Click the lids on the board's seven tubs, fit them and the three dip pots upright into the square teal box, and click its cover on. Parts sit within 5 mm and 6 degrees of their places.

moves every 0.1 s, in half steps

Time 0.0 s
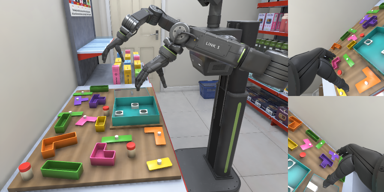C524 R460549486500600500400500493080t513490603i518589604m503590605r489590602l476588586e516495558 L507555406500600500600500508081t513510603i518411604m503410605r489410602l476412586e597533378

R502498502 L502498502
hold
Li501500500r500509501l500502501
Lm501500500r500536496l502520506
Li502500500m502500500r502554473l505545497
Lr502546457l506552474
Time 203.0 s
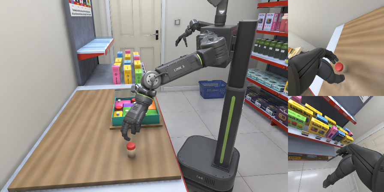C524 R583558670500600500415500553080t513490603i518589604m503590605r489590602l476588586e677530666 L489594386500600501559499581043t513488604i520433605m506433605r491466555l482467550e571529433

L492520455496472501500
hold
L500504492
L500500498498498500500
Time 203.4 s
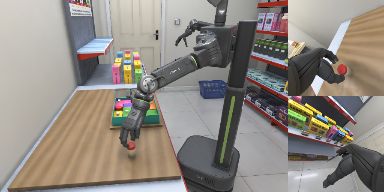C524 R583558670500600500415500553080t513490603i518589604m503590605r489590602l476588586e677530666 L488597382500600500551500586043t513488604i520433605m506433605r491466555l482467550e565531434

hold
hold
hold
hold
L502508500
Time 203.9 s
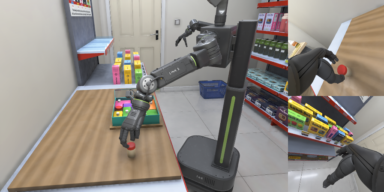C524 R583558670500600500415500553080t513490603i518589604m503590605r489590602l476588586e677530666 L488597381500600500551500586043t513488604i520433605m506433605r491466555l482467550e564531434

L502516500
L502524500
L500524500t500497500i500502500m500503500
L502518502t500495500i500505500m500505500
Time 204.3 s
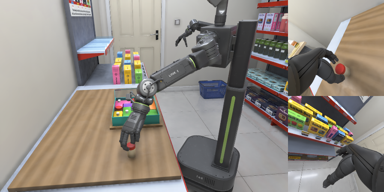C524 R583558670500600500415500553080t513490603i518589604m503590605r489590602l476588586e677530666 L488600381500600500551500586042t513488604i520433605m506433605r491466555l482467550e563532435

Lt500495500
Lt500496500i500505500m500505500
Lt500496500i500504500m500505500
Li500504500m500505500
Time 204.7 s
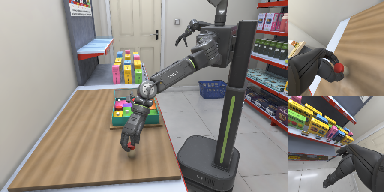C524 R583558670500600500415500553080t513490603i518589604m503590605r489590602l476588586e677530666 L488601381500600500551500586031t513483604i520439605m506440605r491466555l482467550e563532435

Lt500497500i500504500m500505500
Lt500501500i500504500m499500500
Li500504500m500499500
Lt500497500i500501500m500502500
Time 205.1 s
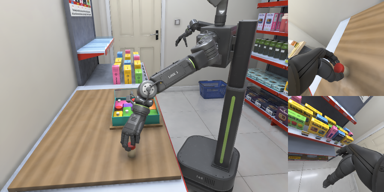C524 R583558670500600500415500553080t513490603i518589604m503590605r489590602l476588586e677530666 L488601381500600500551500586028t513483605i520442605m505442605r491466555l482467550e563532435

Lt500490499i500502500m500505499r500500499l501500499
Lt500489498r500500497l501500498
Lt500492498
L500488500t501492498i499504499m500505498l501500498
